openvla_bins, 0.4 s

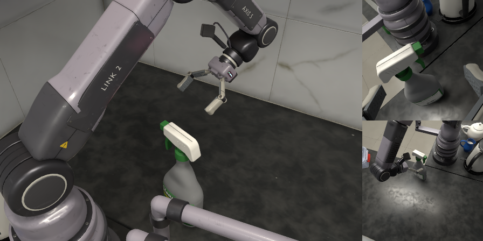R 24 -41 712, -68 74 2, -53 -50 68, 92. Camera 1582, 0 -74 -68

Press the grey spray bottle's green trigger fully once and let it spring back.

137 141 117 127 79 119 255
